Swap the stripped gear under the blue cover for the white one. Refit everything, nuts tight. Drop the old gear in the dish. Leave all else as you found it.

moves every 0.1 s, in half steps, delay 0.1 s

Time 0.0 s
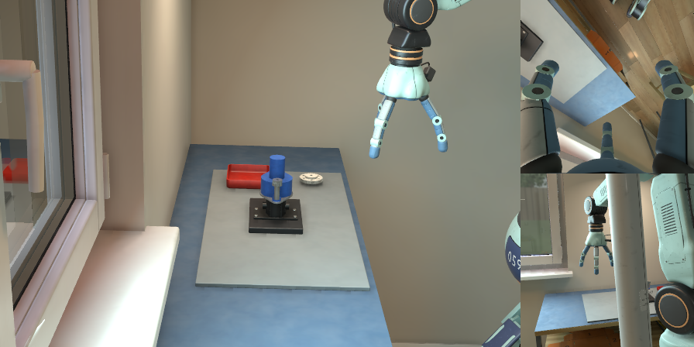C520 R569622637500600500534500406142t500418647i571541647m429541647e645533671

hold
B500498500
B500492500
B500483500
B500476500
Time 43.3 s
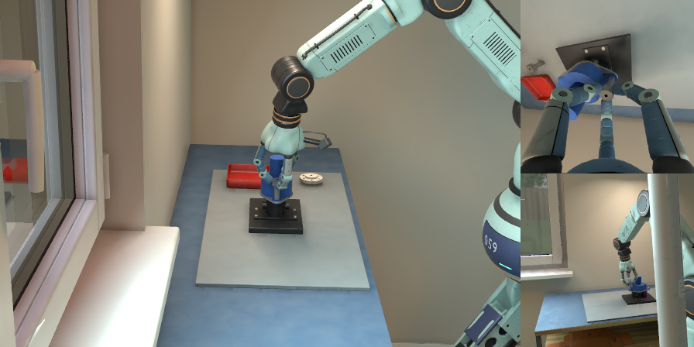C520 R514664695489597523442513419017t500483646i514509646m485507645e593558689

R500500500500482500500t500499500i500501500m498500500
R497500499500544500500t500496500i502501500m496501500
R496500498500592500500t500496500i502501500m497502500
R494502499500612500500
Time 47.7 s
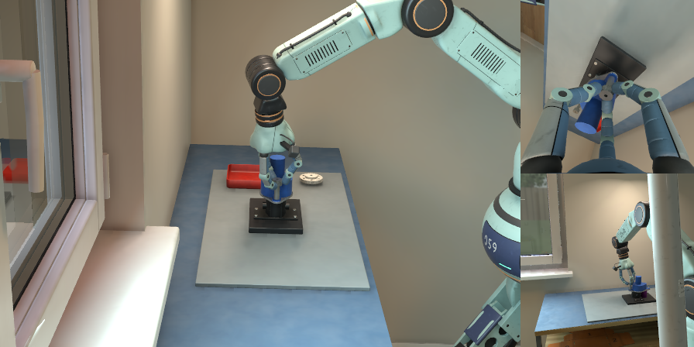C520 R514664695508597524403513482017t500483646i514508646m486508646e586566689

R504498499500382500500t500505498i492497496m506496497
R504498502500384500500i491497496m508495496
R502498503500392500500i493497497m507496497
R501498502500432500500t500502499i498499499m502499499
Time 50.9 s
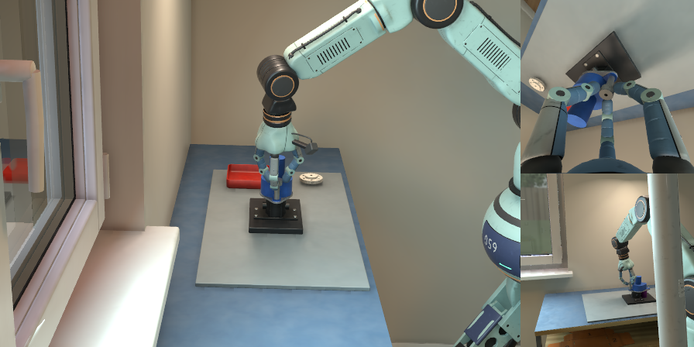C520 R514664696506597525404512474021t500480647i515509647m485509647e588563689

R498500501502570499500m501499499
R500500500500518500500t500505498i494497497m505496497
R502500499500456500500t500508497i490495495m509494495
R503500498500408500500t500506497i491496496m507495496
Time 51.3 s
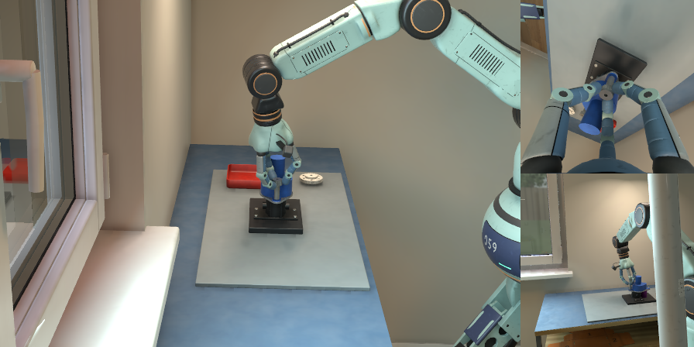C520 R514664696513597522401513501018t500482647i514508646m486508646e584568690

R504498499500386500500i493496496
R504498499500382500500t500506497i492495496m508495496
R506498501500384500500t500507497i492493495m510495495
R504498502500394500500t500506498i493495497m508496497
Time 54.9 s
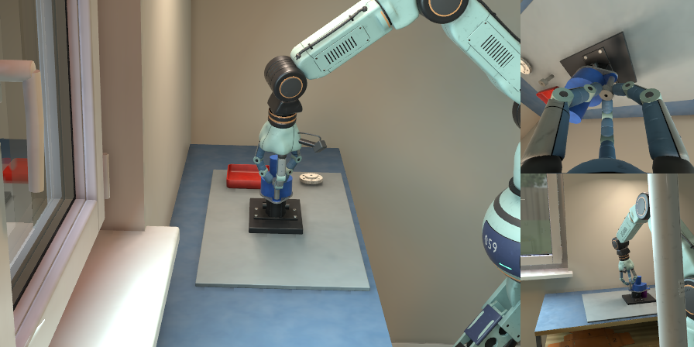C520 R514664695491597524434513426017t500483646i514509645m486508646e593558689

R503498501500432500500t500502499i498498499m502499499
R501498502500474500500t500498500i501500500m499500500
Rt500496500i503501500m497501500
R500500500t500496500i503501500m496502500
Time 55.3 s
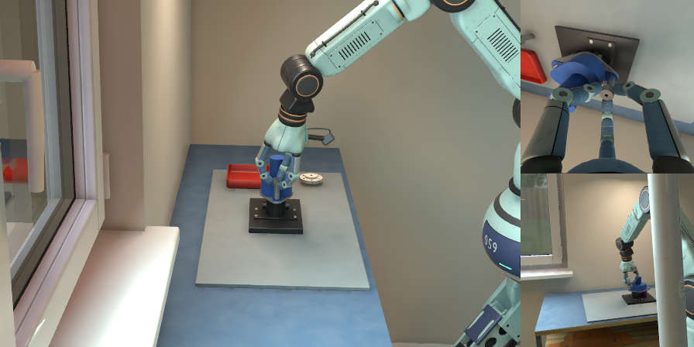C520 R514664696484597520460513409021t500481646i515510646m485509646e596555690

hold
Rt500498500
R500500500500508500500i502500500m498501500
R497500499500548500500
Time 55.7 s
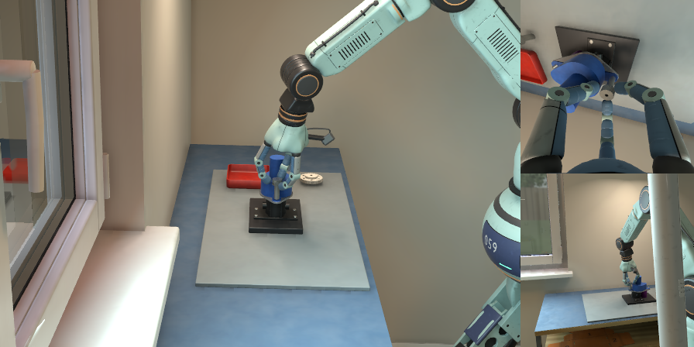C520 R514664696485597521458513410027t500478646i517511646m482510646e596555690

R496500498500592500500
R494502499500612500500i502501500m499501500
R496502501500616500500t500504501i497498501m504498501
R497500502500616500500i497498501
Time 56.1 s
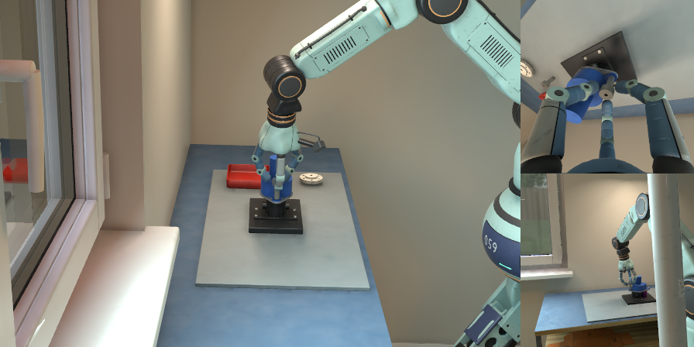C520 R514664696503597525407513464028t500478647i519511646m481511647e588563689

R497500502500608500500t500505500m504498500
R498500501500568500500t500506500i496497500m505497500
R498500501500516500500t500503499i498499499m503498499
R502500499500456500500t500505497i494497497m506496497
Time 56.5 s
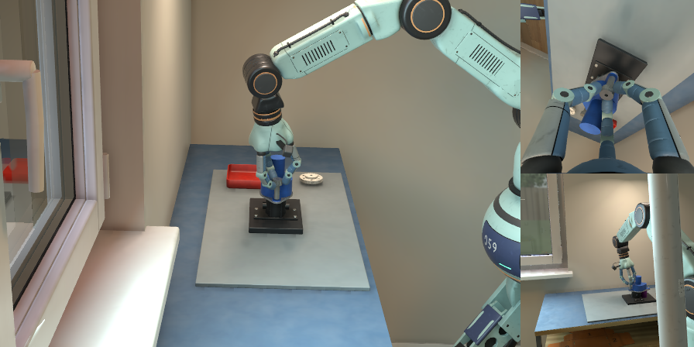C520 R514664696516597521402513513019t500482648i516509647m486508647e583569690

R503500498500408500500t500507496i492496495m507496495
R503500498500386500500i493496496m507497496
R503500498500382500500t500507497i493495496m508497496
R503498501500384500500t500508496i492494496m509497495
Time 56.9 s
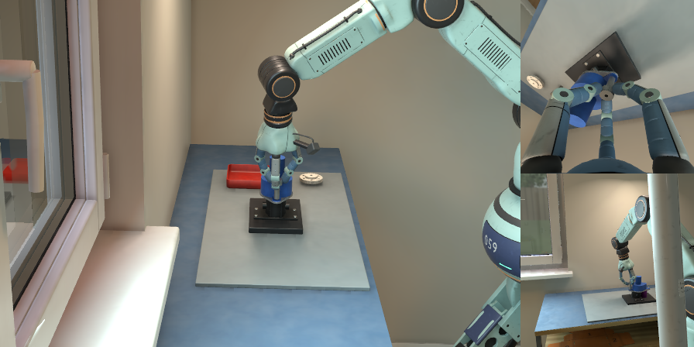C520 R514664696497597526420513442017t500483646i514509646m486507646e591561689

R503498501500392500500t500506497i494495497m508497496
R503498501500434500500t500502499i498499499m502499499
R500498500500482500500t500499500i501501500m499500500
R497500499500544500500t500496500i503502500m497501500
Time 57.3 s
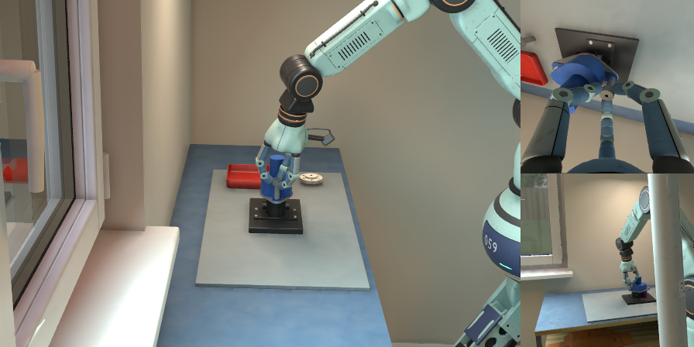C520 R514664696485597521458513410019t500482646i515510646m485508646e596555690

R496500498500592500500t500495500i503502500m496502500
R494500499500612500500
R496500501500616500500t500504500i497498500m504499500
R497502502500618500500t500505500m504499500
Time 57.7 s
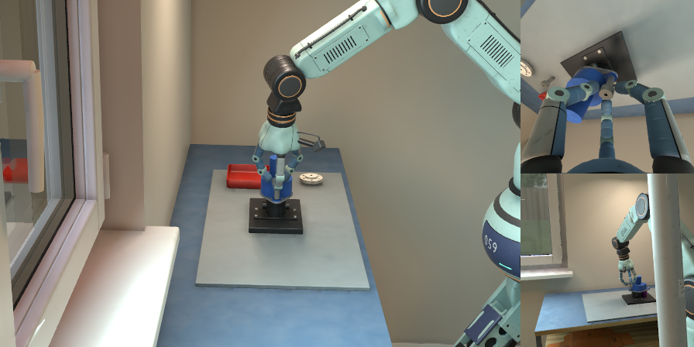C520 R514664695503597525407512464025t500479646i517511646m483509646e588563689

R497502502500608500500
R498500501500566500500t500499500i499499500m503499500
R500500500500518500500t500503498i497498498m503497498
R502500499500456500500t500507497i493496496m507495496
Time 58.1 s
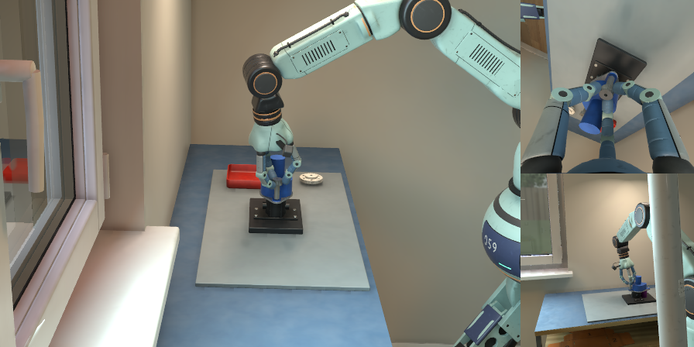C520 R514664696515597521402513513019t500481646i515509646m486509646e583569690

R503500498500408500500
R506498498500388500500i495496498m506497497
R504498499500384500500i494495497m507496496
R504498499500384500500t500506498i493494497m509495496
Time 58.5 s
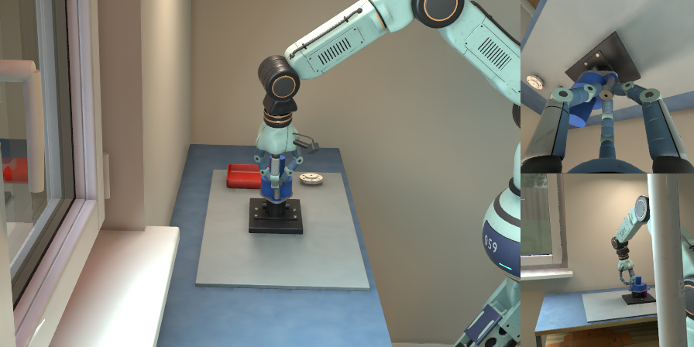C520 R514664695497597525419513442017t500483646i514509645m487508646e591560689

R504498502500390500500t500505498i494495497m507496497
R502498503500432500500t500502499i498499499m502499499
R501500502502484499500t500499500i501501500m499501500
R497500499500544500500t500496500i503501500m497501500
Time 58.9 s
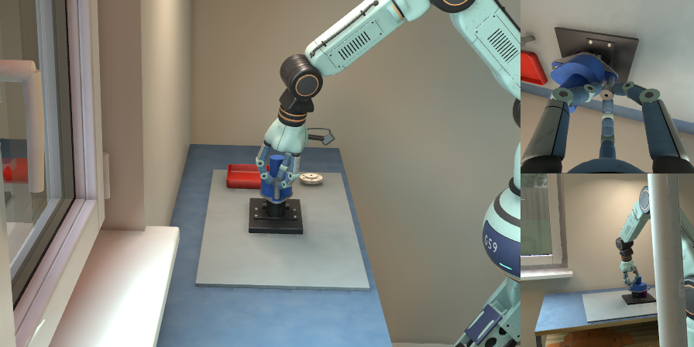C520 R514664696485597521458513410019t500482646i514510646m486509646e596555690

R496500498500592500500t500496500i503501500m497501500
R494500499500614500500
R496502501500616500500t500504501i498498501m503497501
R497502502500616500500t500504501m503497501
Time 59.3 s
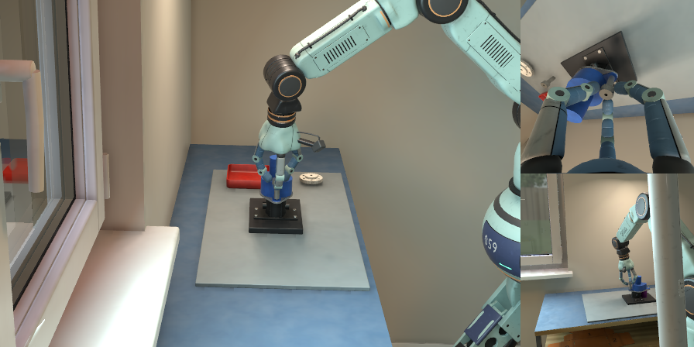C520 R514664695503597525408513464023t500480646i517511646m484510646e588563689

R497500502500608500500t500505500m504497500
R498500501500570500500t500502499i499499499m502498499
R500500500500518500500t500505497i495497497m506496496
R502500499500456500500t500509496i490495495m510494494
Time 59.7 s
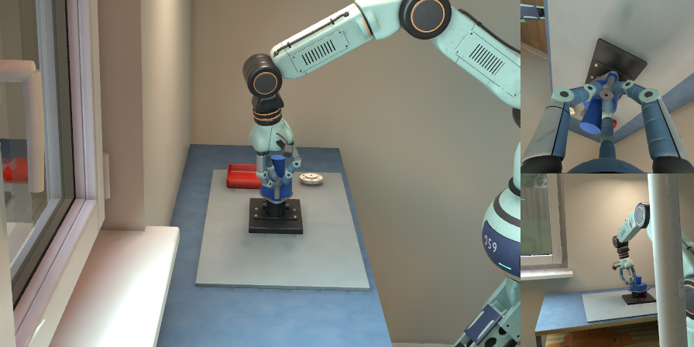C520 R514664696516597521402513513019t500482647i516509646m486508647e583569690

R502500496500408500500t500510496i489494495m511493494
R503498498500386500500t500509496i490494495
R504498499500382500500m511495494
R504498499500382500500m512495494
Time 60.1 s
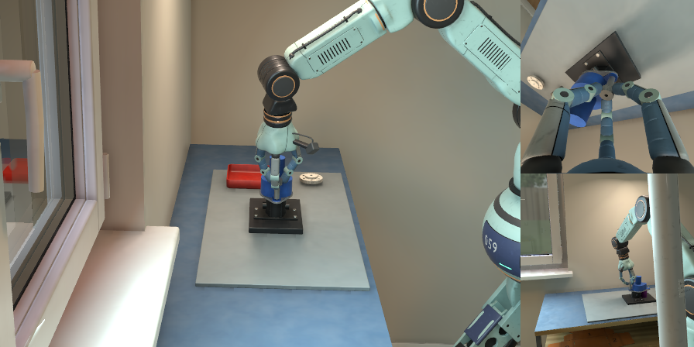C520 R514664696497597525420513441017t500483646i514509646m486507646e591560689

R504498499500392500500t500506498i493495497m509496496
R503498501500432500500t500502499i498498499m503499499
R500498500500482500500t500499500i501500500m499500500
R497500499500544500500t500497500i503501500m497501500
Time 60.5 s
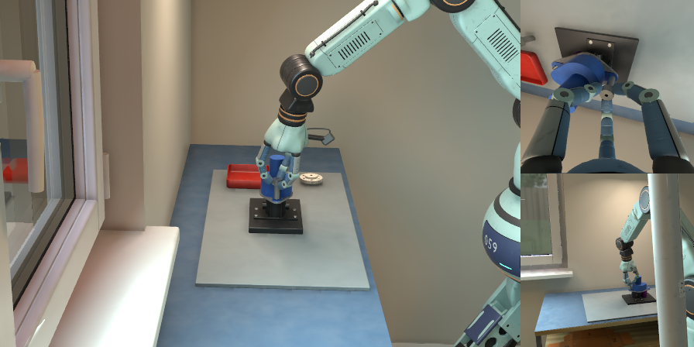C520 R514664696485597520458512410019t500482647i515510646m485508647e596555690

R496500498500592500500t500495500i504502500m496502500
R496500498502614499500m496502500
R496502501502618499500t500505500i496498500m504499500
R495502503500616500500t500505500i496497500
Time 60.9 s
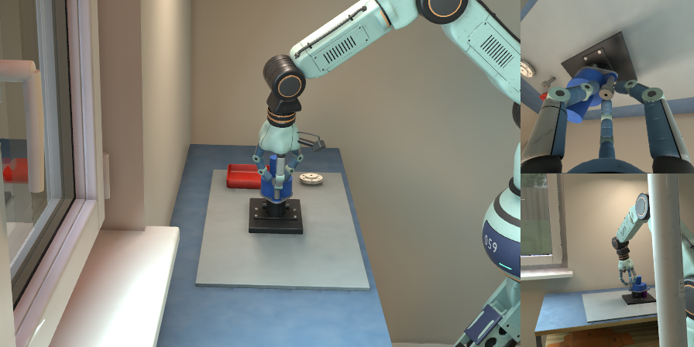C520 R514664695504597526408513464025t500479647i518511647m482509647e588563689

R497500502500608500500t500506500
R498500501500568500500t500502499m502499499
R498500501500518500500t500505498i493498497m506496497
R502500499500456500500t500508496i489496495m509493494
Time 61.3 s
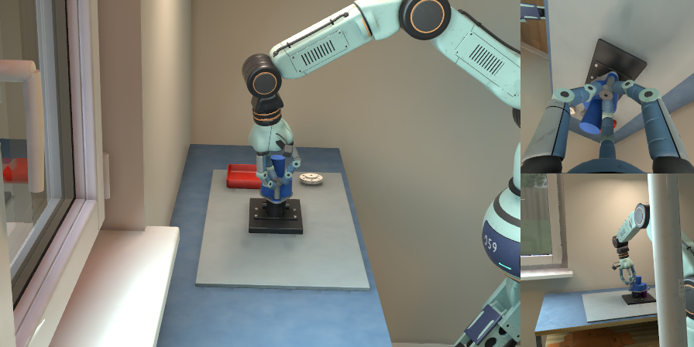C520 R514664696516597521402513513019t500482647i516508647m486509647e583569690

R503500498500408500500t500507497i491497496m507494496
R504500499500386500500i493497497
R506498501500382500500t500507497i492496496m508495496
R504498502500384500500t500508496i491496495m510495494
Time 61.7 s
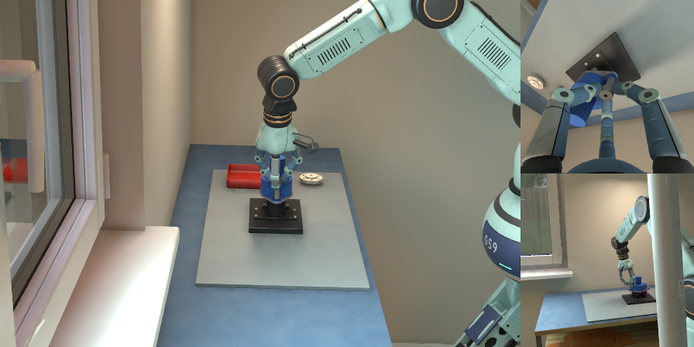C520 R514664695497597526420513442017t500483647i514509646m486508647e591560689

R504500502500392500500t500506497i493496496m508495496
R501498502500432500500t500502499i498499499m502498499
R498498501500482500500t500498500i501500500m499500500
R497500499500544500500t500496500i503501500m497501500
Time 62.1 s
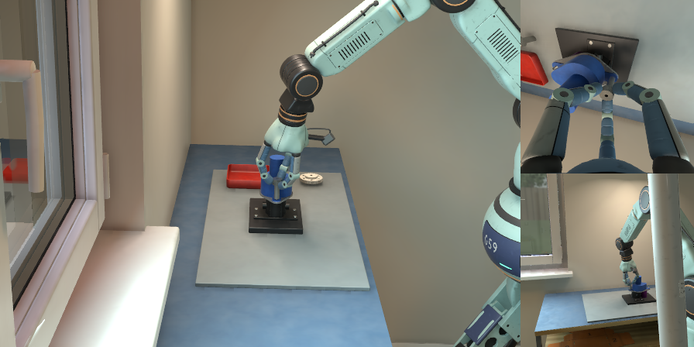C520 R514664696485597521459513410018t500483646i515509646m486508647e596555690

R496500498500592500500t500495500i504502500m495502500
R494500499500612500500t500496500i504503500m494503500
R496502501500616500500t500505500i497498500m504498500
R497502502500616500500t500505500i496498500m505498500
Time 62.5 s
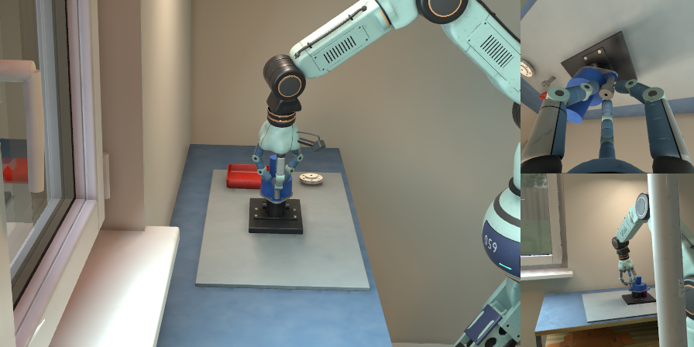C520 R514664695501597526412513454028t500478646i519511646m481510647e590561689

R497500502500608500500t500505500
R498500501500568500500t500500499i496498500m503498500
R500500500500526500500t500502499i498499499m503497498
R500500500t500506497i494497497m507495496
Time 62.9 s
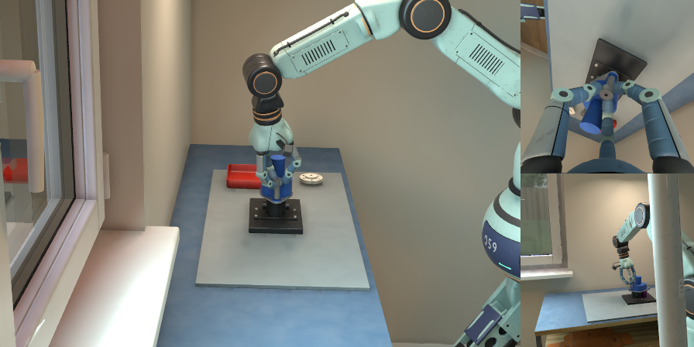C520 R514664696516597520402513515019t500481647i515509647m486509647e583569690

Rt500508497i493496496m508494495
R500500500500500500500
Rt500506498m507494496
R499500498500492500500
R501500497500452500500
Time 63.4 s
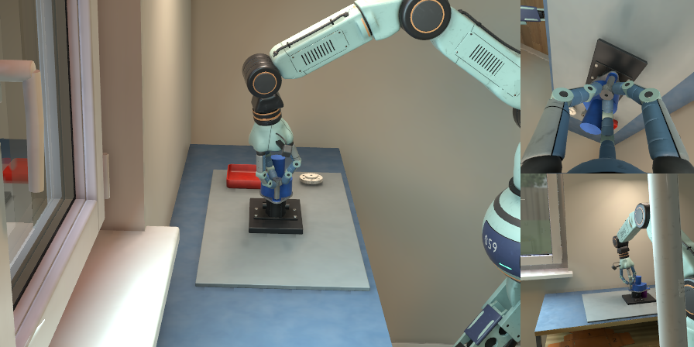C520 R514664696516597521402513513017t500483646i514508646m486508646e583569690

R503500498500408500500
R506498498500388500500
R504498499500382500500t500508497i494495497m509495495
R506500501500384500500t500508496i493494496m511494494
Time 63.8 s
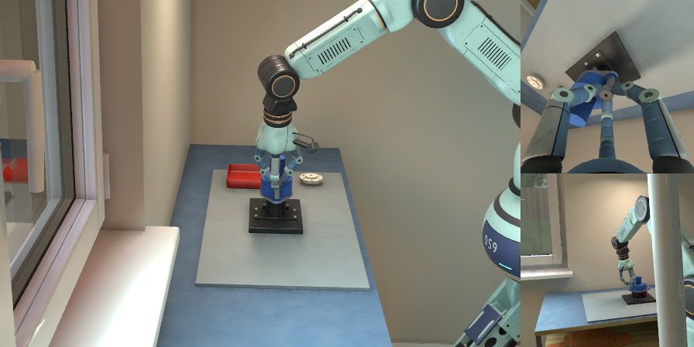C520 R514664695497597525420513442017t500483646i514509646m486508646e591560689

R504498502500392500500t500507497i494495497m509495496
R503498501500432500500t500502499i498498499m503498499
R500500500500482500500t500498500i501501500m499500500
R497502499500544500500t500496500i503502500m497501500
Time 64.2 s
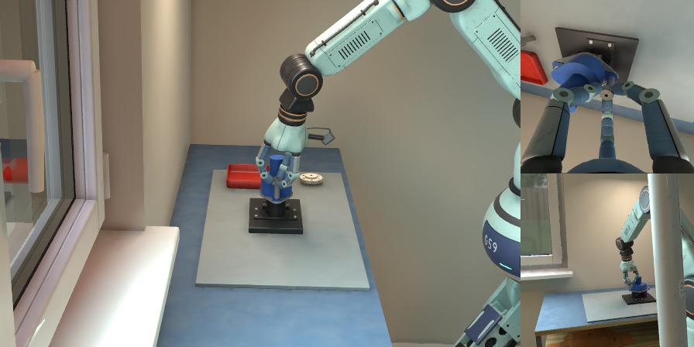C520 R514664696485597521458512410019t500482646i515509646m486508647e596555690

R494500499500592500500t500495500i504502500m495502500
R494500499500612500500i503502500m496502500
R496500501500616500500t500504500i498498501m504498500
R497502502500616500500t500505500m505498500
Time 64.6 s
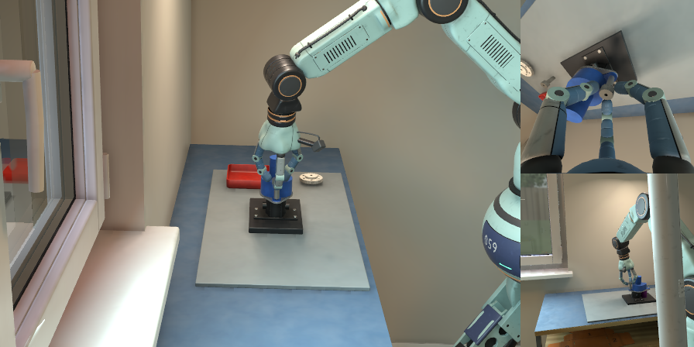C520 R514664695500597525412512454027t500477646i518511646m482510647e591561689

R497502502500610500500t500505500
R498500501500570500500t500505500i496497500m503498500
R500500500500520500500t500503499i496498498m504497498
R502500499492462503500t500506497i492496496m508494496
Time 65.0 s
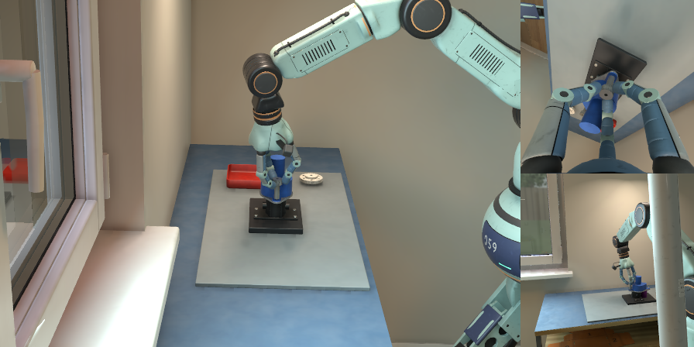C520 R514664696515597521402513514019t500482647i515509647m486509647e584569690

R503498501484418505500t500507496i490495495m510493494
R504496502478402507500i494496496m509495495
R504498502474404505500i494494496m510496495
R502498503476414499500t500507496i494491495m512497494
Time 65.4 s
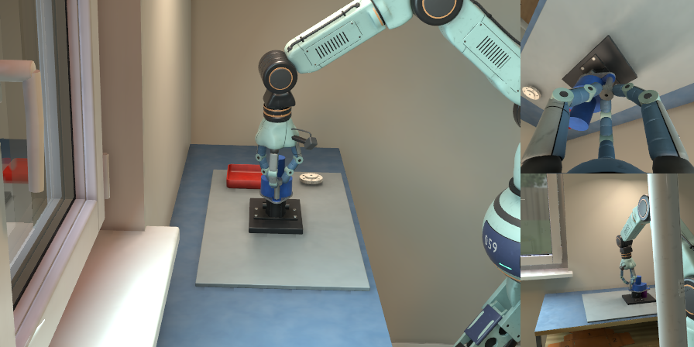C520 R514664696500599510414505450017t500483646i511512646m485505647e590560693

R499498506478424495500t500506498i495493497m510498496
R499498503486450497500t500502499i499496499m503501499
Rt500498501i501499500m498503501
Rt500496500i503500499m496505501
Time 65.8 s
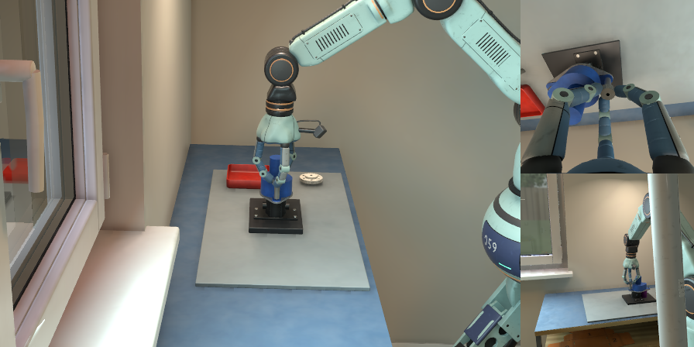C520 R514663696499600500438500422018t500483646i512513647m485503646e591560696

Rt500501500i501495499m504504500
Rt500505498i496492497m509500497
R500500500499498498500t500508497i492491496m512496495
Ri491492496
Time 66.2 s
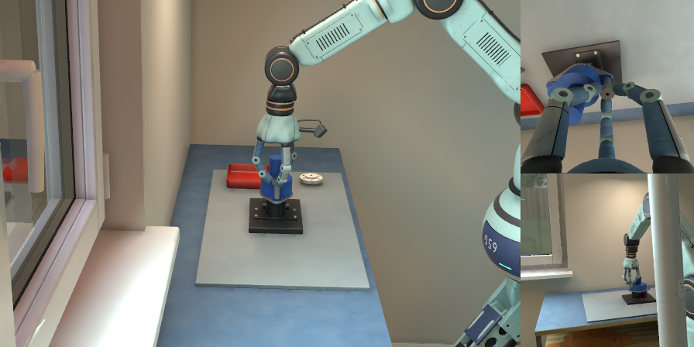C520 R514663696500600500438500421017t500483646i513510646m486506646e590560696

Rt500505498i493494497m509497496
R502496499
R502494499
R500494500i492494496
Rt500507497i491493495m511496495
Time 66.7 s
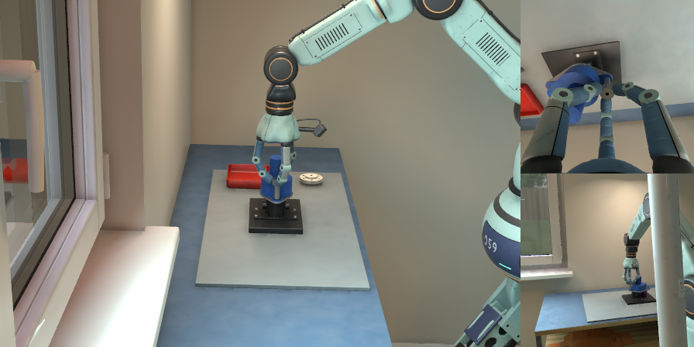C520 R514663696500600500439500421017t500483646i513510646m486506646e591560696

Ri490493495
Ri491494495
R500498500t500505498i492495496m508497497
R500490500
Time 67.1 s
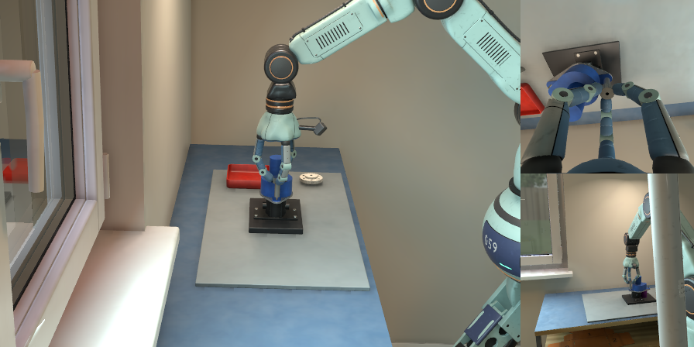C520 R514662696500600500439500421016t500483646i514509646m486506646e591560696

R503480498
R514478493
R531484485500498500500
R554512474500496500500
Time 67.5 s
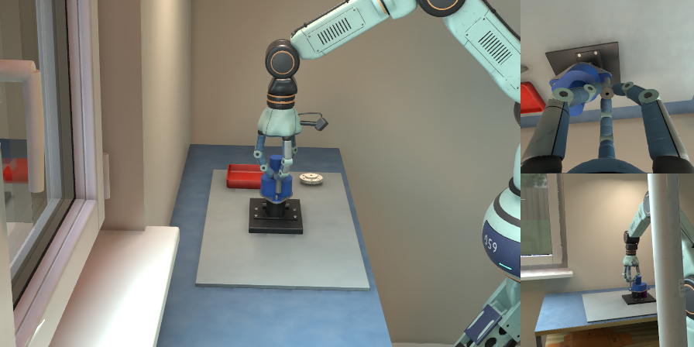C520 R515659695500600500439500421016t500483646i514509646m486506647e593558696

R576544462500494500500
R584566456500494500500
R581576459500494500500t500506497i490495495m509496495
R559574470t500507497i489494495m510496495
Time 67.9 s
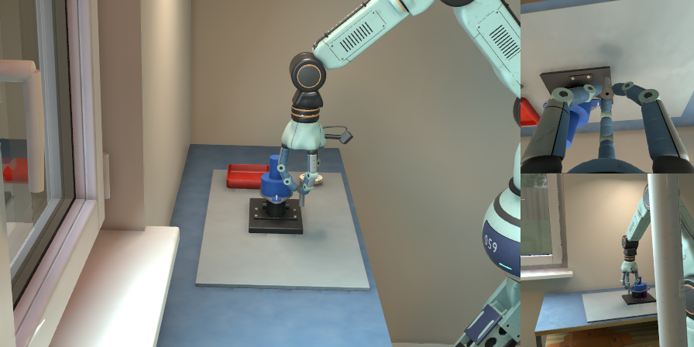C520 R532669687499600500442500419016t500483646i513509646m486506647e600552691

R537566480499496498500t500508497i488493494m511495494
R516546492
R503524498500500500500t500506498i491495496m508496496
R500510500t500502499i497498499m503499499
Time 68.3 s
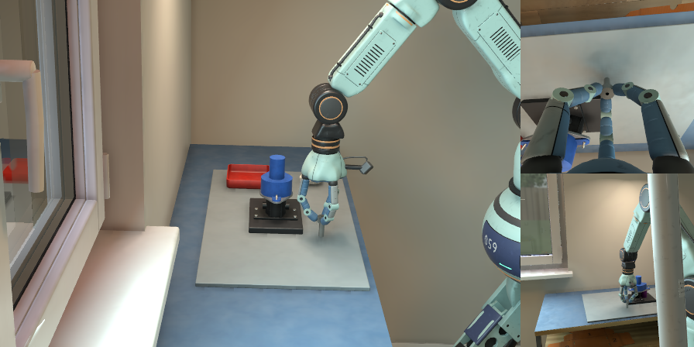C520 R538680683500600500444500417016t500483646i513510646m486505646e597554690

Rt500499500i501501500m499501500
R500502500500498500500t500497500i503502500m497502500
Rt500495500i505502500m496503500
Rt500493500i506502500m494505500
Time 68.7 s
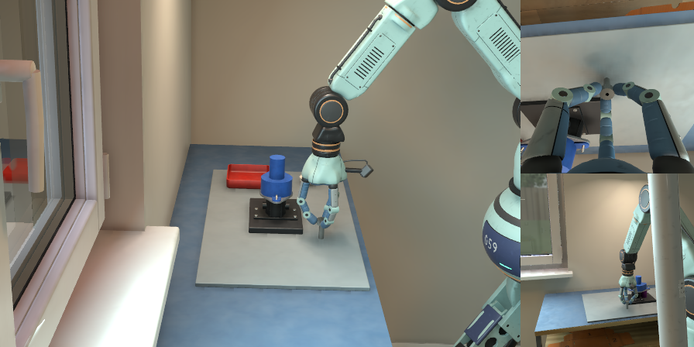C520 R538682683500600500444500417021t500481646i515511646m484507646e597555690

Rt500497500m496504500
R500500500t500499500i503500500
R500494500m499502500
R500482500m500501500
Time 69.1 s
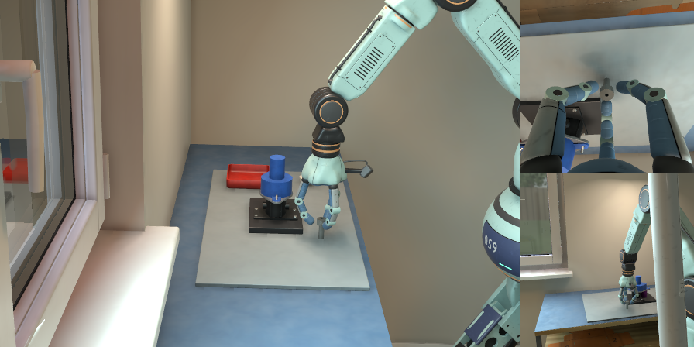C520 R538682683500600500444500417031t500477646i520512646m480511646e597555690

R494460506t500491500i507504500m493505500
R484432515
R469412530500498500500
R456412546502496499500
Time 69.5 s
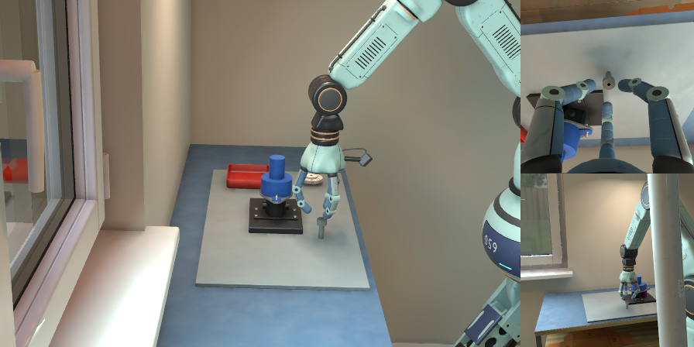C520 R536671685499600500444499417044t500469646i526515647m474515647e602550692

R442416560502496499500
R434426567500496500500
R433436569500496500500
R437448564500496500500
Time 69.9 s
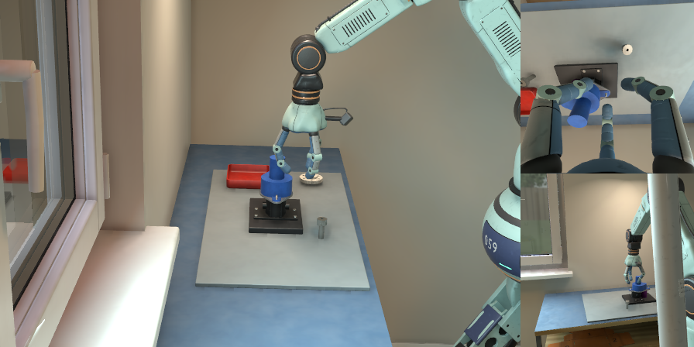C520 R525655696500600500447500415048t500468646i527516647m473516647e602550696

R448468551
R467498534500498500500
R485514517
R494510506
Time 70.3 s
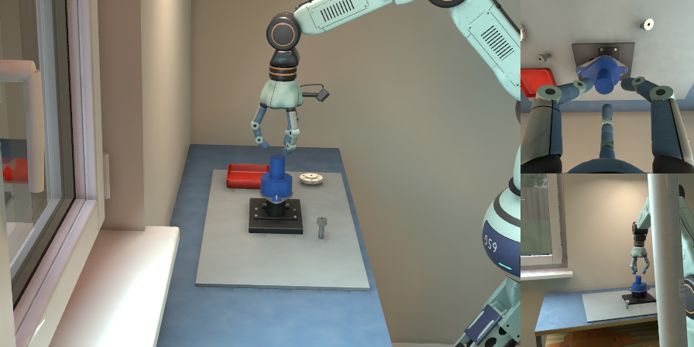C520 R515648708500600499449499414048t500468646i527516647m473516647e596555701

hold
R500500500
hold
R500508500
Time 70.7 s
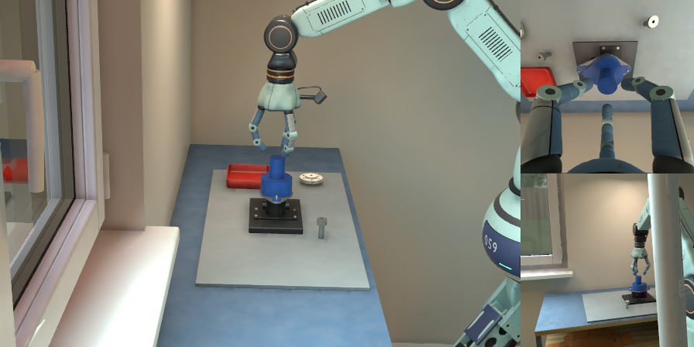C520 R514649708500600499449499414048t500468646i527516647m473516647e595556701

R500524500
R500536500
R500540500
R502536499
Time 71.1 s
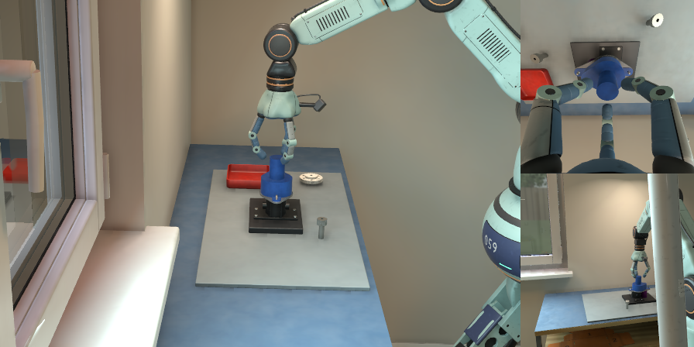C520 R514656708500600499449500414048t500468646i527516647m473516647e593557701

R500526500
R500516500t500510500i491495500m509495500
R500508500500498500500t500511500i490494500m510494500
Rt500511500i490494500m510494500
